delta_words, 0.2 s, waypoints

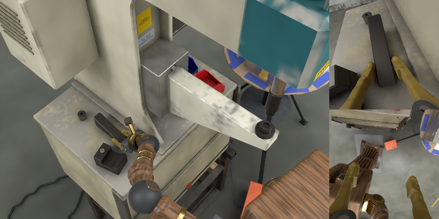R 321 979 858, 1 100 -1, 79 0 61, 100. L -215 1333 825, -58 61 54, 68 0 74, 35. Camera 1355, -3 81 58, 100 3 0

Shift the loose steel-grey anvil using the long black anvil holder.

R right 0 L left 11 away 17 tipaway 0 close 35
